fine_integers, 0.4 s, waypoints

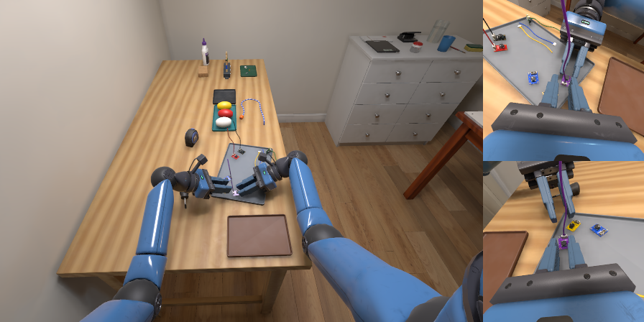R 619 -108 25, -4 88 -47, 100 4 0, 21. L 623 -53 55, 16 -83 -54, -98 -20 2, 22. Camera 110 -14 707, 69 -13 -72, -18 -98 0
61939,-10819,2517,-15174,-15870,-9140,2088,62270,-5290,5464,18014,-14584,9666,2237

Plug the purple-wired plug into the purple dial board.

66687,-12251,3722,-17239,-14324,-10353,0,66869,-3916,5796,23181,-13526,7832,2237
